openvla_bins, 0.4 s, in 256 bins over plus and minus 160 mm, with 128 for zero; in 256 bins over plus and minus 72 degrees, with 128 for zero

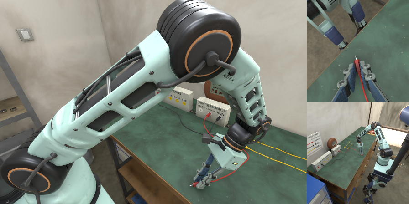R 170 284 551, -42 82 39, -16 -49 86, 14. Base. Camera 558, -7 -86 -50

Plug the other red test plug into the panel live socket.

127 116 121 128 128 128 0 128 128 128
